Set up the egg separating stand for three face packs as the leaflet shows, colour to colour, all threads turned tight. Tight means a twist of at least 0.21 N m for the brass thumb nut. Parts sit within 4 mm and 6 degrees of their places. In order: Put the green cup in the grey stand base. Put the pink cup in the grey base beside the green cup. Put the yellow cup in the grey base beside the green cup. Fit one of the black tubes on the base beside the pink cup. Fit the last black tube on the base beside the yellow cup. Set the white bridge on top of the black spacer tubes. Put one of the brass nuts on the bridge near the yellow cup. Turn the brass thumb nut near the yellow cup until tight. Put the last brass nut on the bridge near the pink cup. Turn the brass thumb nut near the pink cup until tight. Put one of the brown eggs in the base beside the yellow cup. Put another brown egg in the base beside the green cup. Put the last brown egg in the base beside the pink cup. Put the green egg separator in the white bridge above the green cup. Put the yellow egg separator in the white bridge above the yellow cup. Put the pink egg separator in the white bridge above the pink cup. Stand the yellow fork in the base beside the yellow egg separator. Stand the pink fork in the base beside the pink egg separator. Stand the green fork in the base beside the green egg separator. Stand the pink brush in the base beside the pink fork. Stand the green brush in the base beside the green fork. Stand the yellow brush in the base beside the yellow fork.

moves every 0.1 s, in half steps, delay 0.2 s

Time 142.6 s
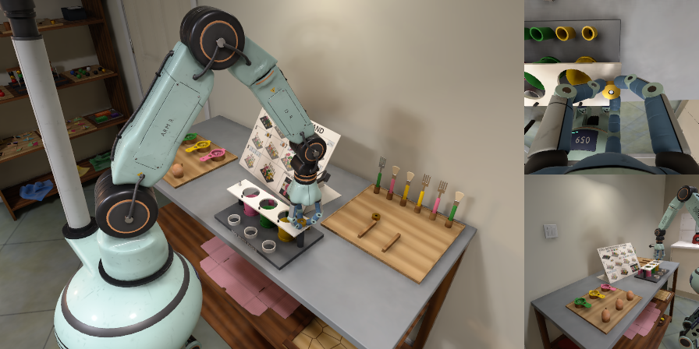C534 R523665438499600501519501402019t500482646i517503646m488514646e474534418

R498498498500502500500t501522487i463502479m518467478
Rt501522487i462503479
Rt501522488m518466478
Rt501517491i469501485m516473484
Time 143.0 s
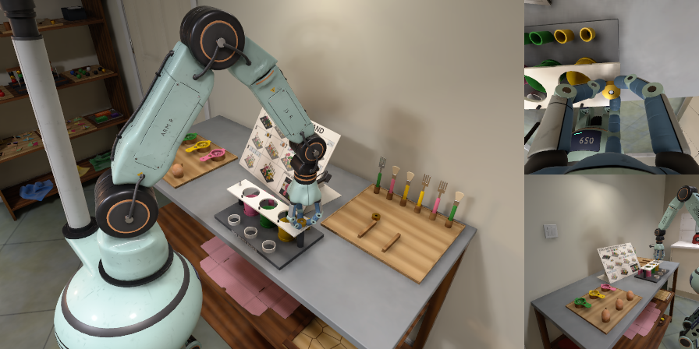C534 R523665438499600500516500401019t500482646i517503646m488514646e474534418

Rt500506497i491498496m507492496
Rt500499500i501500500m500501500
Rt500497500i503502500m497502500
Rt500496500i503503500m495502500
Rm496501500
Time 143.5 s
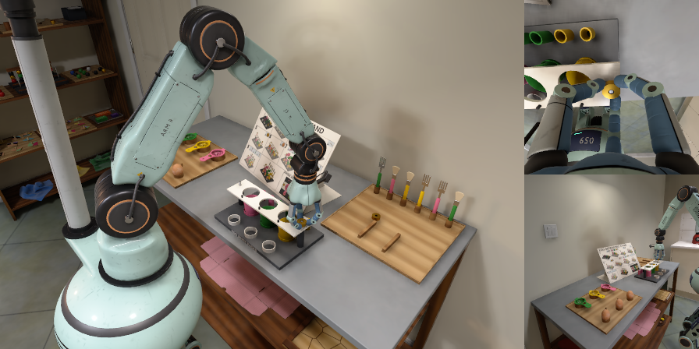C534 R523664438499600500516500401022t500481646i519502646m488515646e474534418

Rt500499500i501502500
hold
Ri500504500m497498500
Rt500499500i500505500m496497500
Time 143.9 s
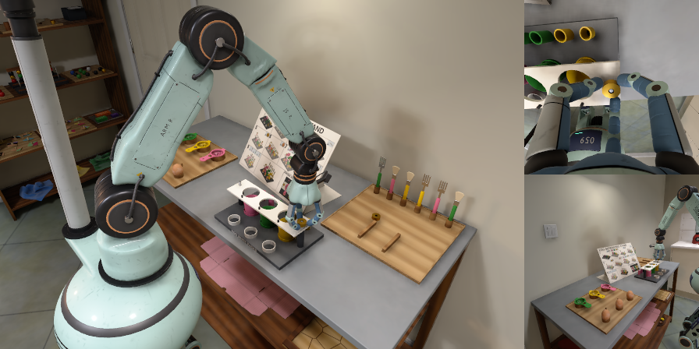C534 R523664438499600500515500401030t500477646i522505646m484516646e474534418

Ri500505500
Ri500504500
Rm499499501
R500500500500492500500t500499501
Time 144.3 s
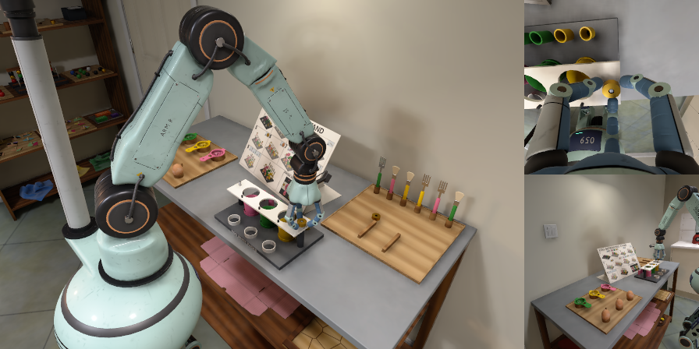C534 R523664438499600500515500401032t500476646i522510646m480513646e474534418

R500500500500456500500
R500500500500416500500
R500500500500398500500
R500500500500394500500
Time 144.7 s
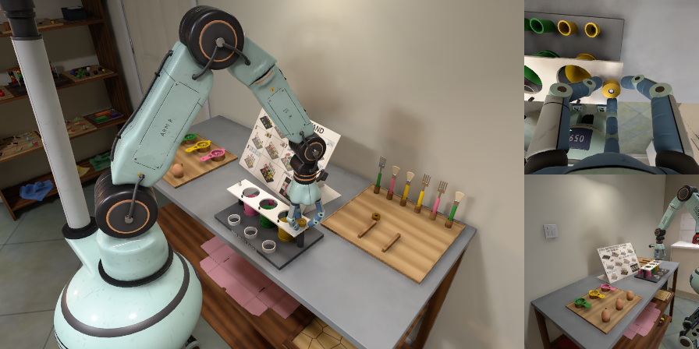C534 R523664438499600500537500407033t500475647i522512646m479513647e474534418

R500500500500394500500
R500500500500392502500
R500500500500392502500
R500500500502394500500
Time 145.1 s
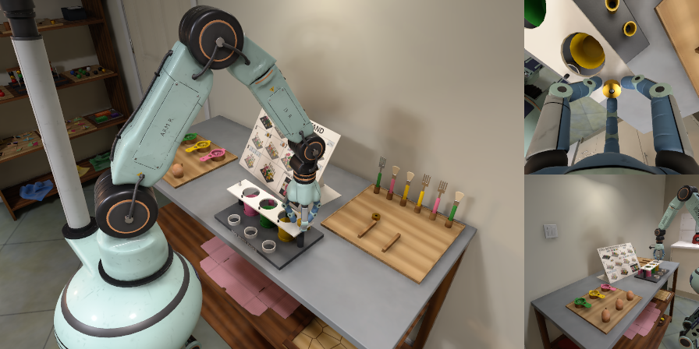C534 R523664438500600499592500460033t500475647i522512646m479513647e474534418

R500500500502394500500
R500500500500394500500
R500500500500392500500
R500500500500394500500
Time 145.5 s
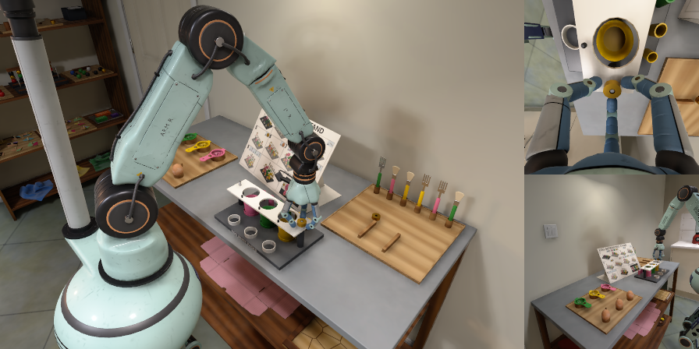C534 R523664438500600500593500538033t500475647i522512646m479513647e473534418

R500500500500394500500
R500498500500400500500
R500488500500438500500
R502476502500476500500t500497500i502502501m497501500
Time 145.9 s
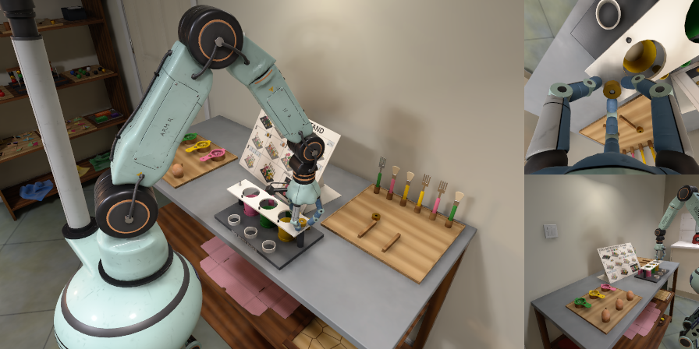C534 R523664438501600500539500592033t500475647i522512646m479513647e473533418

R508468503500494500500
R517466507500494500500
R527474512500488500500i501501500
R540484519500484498500
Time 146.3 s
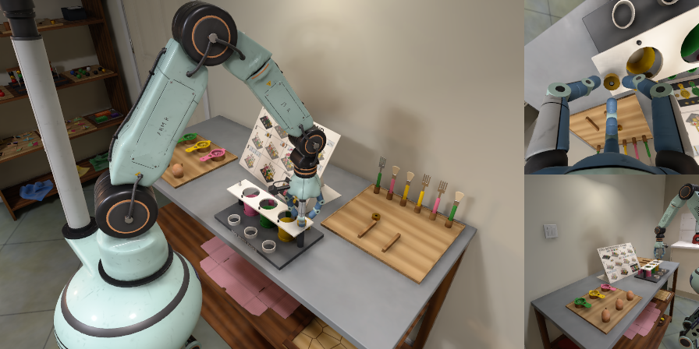C534 R524659438501600500519500598037t500473647i523513647m477513647e471532417

R552500526500478498500
R563512529500472498500
R573522534500468496500
R579526538500466494500
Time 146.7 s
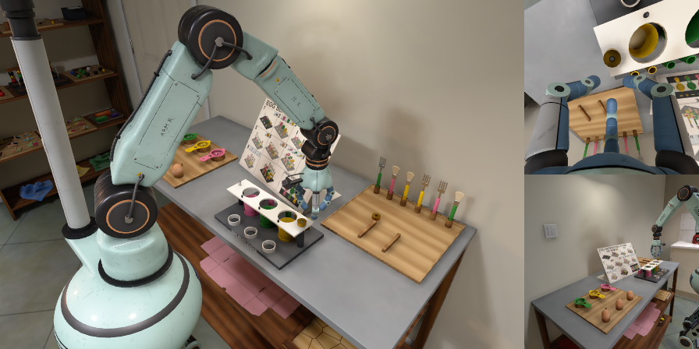C534 R534657443502600500505500600039t500472647i524514647m476514647e473534418

R581530537502464496500
R581530537502464496500
R579528538502466494500
R577528538503466494500
